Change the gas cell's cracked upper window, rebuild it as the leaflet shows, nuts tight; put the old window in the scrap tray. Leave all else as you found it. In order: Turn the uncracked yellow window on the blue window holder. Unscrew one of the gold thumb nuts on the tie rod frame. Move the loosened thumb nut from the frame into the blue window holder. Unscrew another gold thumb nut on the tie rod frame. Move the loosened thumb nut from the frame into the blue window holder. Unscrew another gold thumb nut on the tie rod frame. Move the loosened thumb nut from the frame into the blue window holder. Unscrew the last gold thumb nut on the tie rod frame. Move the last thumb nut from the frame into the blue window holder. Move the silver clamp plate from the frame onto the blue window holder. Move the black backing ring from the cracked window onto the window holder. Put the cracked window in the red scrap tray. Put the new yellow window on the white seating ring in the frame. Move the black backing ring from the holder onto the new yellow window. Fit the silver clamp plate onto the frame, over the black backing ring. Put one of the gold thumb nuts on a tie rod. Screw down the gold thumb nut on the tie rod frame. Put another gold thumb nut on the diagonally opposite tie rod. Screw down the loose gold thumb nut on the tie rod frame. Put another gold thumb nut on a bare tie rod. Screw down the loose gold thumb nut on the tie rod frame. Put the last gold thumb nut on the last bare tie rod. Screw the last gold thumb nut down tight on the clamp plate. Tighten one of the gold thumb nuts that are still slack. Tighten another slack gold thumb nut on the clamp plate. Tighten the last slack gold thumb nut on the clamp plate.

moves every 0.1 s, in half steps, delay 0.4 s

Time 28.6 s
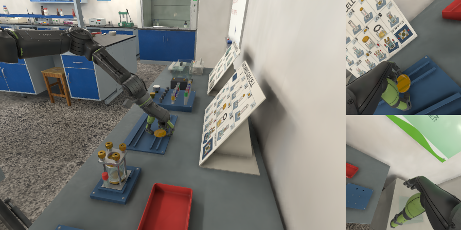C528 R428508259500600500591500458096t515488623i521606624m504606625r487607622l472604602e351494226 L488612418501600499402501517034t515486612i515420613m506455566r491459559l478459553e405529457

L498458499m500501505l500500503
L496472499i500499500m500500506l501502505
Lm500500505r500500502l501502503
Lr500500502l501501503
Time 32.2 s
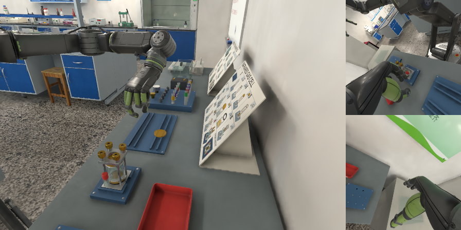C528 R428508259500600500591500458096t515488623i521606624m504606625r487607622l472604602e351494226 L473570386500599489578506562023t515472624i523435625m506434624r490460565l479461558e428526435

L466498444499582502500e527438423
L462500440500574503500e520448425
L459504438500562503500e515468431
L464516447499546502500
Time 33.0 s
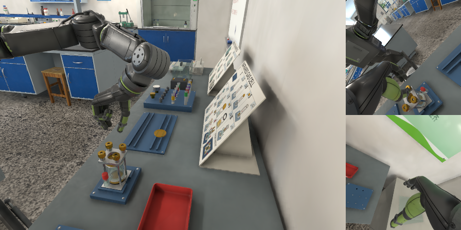C528 R428508259500600500591500458096t515488623i521606624m504606625r487607622l472604602e351494226 L459571363488599493591508459025t515473625i523434625m506433626r490460566l478461559e439514407

L497498500
hold
hold
hold
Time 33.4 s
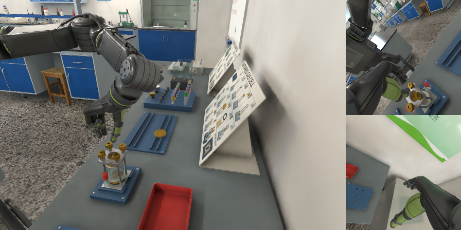C528 R428508259500600500591500458096t515488623i521606624m504606625r487607622l472604602e351494226 L458574361487599494588508453025t515473625i523434625m506433626r490460566l478461559e440515405

L496498502
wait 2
L499512502
L500526503499500502500t500494500i500504501m500506500
L499530504
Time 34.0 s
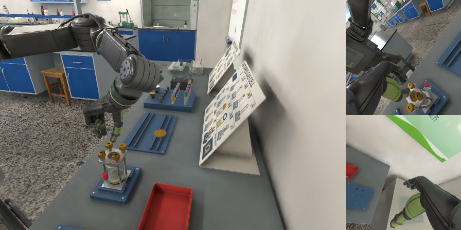C528 R428508259500600500591500458096t515488623i521606624m504606625r487607622l472604602e351494226 L457574361487599494588508454025t515473625i523434625m506433626r490460566l478461559e440515405

L499526502t500494500i500505500m500506500
L497514500t500494500i500507500m500506500
L497502500t500496499i500503499m500502499
Lt501491497i500504498m500504497r500500498l500500499
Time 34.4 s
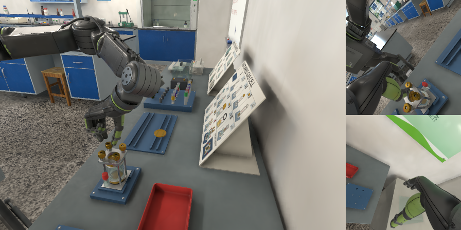C528 R428508259500600500591500458096t515488623i521606624m504606625r487607622l472604602e351494226 L458579361487599494588509454017t515469625i523436626m506438626r490460566l478461559e440518405

Lt501485494i499506497m499506496r500500497l501500497
L497498500500494500500t501488495i499505498
L496498502500474500500t501489496r500500497l501499497e499500510
L497496503500448500500r500500497
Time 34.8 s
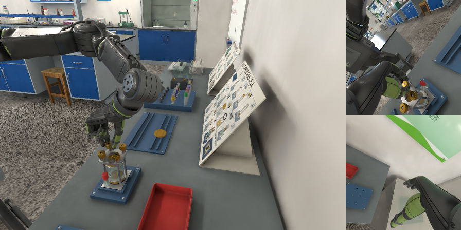C528 R428508259500600500591500458096t515488623i521606624m504606625r487607622l472604602e351494226 L458581361487599494588509454013t515467625i524440625m507440625r490460565l478461559e440519405

L496496505500418500500l500500498e488500553
L496496505500394500500t502488497r500500497l500500498
L496496505500384500500t502487496i499506498m500507497l500500498
L496496505500382500500t502485495m500508497r500499497l500499498e452502607
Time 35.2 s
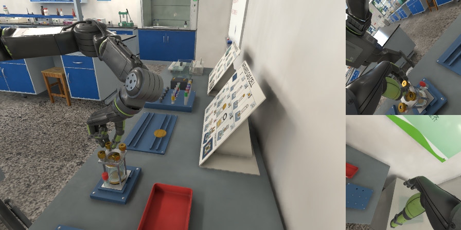C528 R428508259500600500591500458096t515488623i521606624m504606625r487607622l472604602e350493226 L458581361488599491596509472011t514466624i524440625m506440625r490460561l479460555e439519408

L496496502500382500500t503485495i499507498l500499498
L494496500498384499500e433496598
L494494500498394499500r500499499l500499499
L496494499498406499500
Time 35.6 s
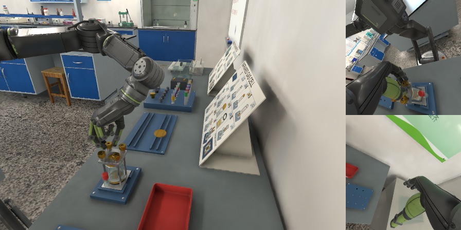C528 R428508259500600500591500458096t515488623i521606624m504606625r487607622l472604602e351494226 L457581361498599487585509552011t514466624i524440625m506440625r490460558l479460553e431520429

L496496499498418499500
L496496499498428499500i498508497m500509496r499499499
L497496497498438499500
L497496497498442499500
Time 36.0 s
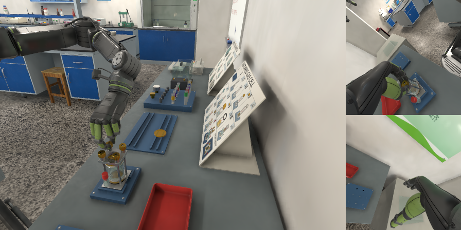C528 R428508259500600500591500458096t515488623i521606624m504606625r487607622l472604602e351494226 L457581362508599490522508597011t515465624i524440625m506439625r490459557l478459552e418520447

L494496498500442500500t501490497i499506498m499506497r500499499l500500499
L494496498500440500500
L497496497500438500500t501488496i499507498m500507497
L497496497500438500500t501486496m500508497
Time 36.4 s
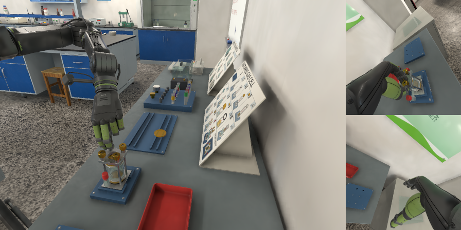C528 R428508259500600500591500458096t515488623i521606624m504606625r487607622l472604602e351494226 L457581362512599495474508596011t516465624i524440625m507440625r490458556l478458551e411521453

L497496497500432500500t501485495i498508498
L498496496500420500500t502485495i498508497
L498498496500410500500m499509496
L500498497500398500500
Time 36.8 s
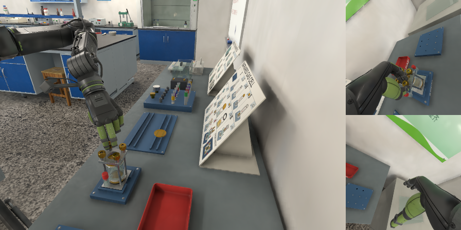C528 R428508259500600500591500458096t515488623i521606624m504606625r487607622l472604602e351494226 L457581362513599501434508575011t515466624i524440625m506439625r490457555l478458550e413520451

L501498496500388500500
L503498497503384500500
L501498498503382503500e553482374
L500500500503382503500e535448380
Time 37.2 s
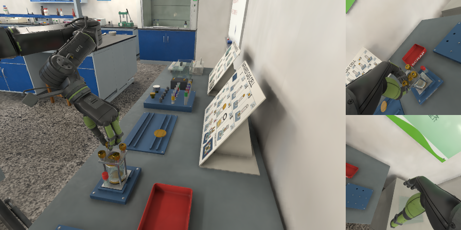C528 R428508259500600500591500458096t515488623i521606624m504606625r487607622l472604602e351494226 L457581361509599508402508518011t515465624i523440625m506440625r490457555l478458550e426519437

L502498501504382501500e519430387
L500498503503380503500e507442403
L500498503502384501500e501462429
L500498503500402500500e501488453
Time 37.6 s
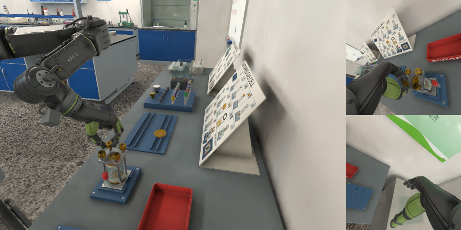C528 R428508259500600500591500458096t515488623i521606624m504606625r487607622l472604602e351494226 L457581361500599512417507445011t515466624i523440625m505440625r490457555l478458550e436517418

L499498504500428500500t501488496i499506498m500506498e499492470
L497498503500458500500t500495498i500502499m500502499
L499498502500484500500t500501500i500499500m500499500
Lt500503500i500497500m500497500
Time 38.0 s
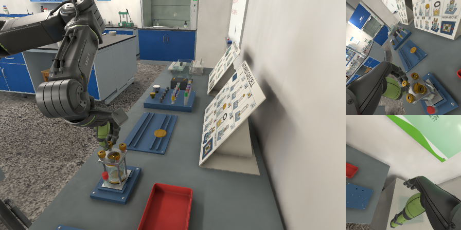C528 R428508258500600500591500458096t515488623i521606624m504606625r487607622l472604602e351494226 L457581361489599509495508400011t515466624i523440625m505440625r490457555l478458550e439505396

Lt500504500i500495500m500495500
L497498500500500500500t500506500i500494500m500495500r500501502l500501501
Lt500504500i500496500r500502506l501502505
L499498502500502500500m501498500r500501505l501501504
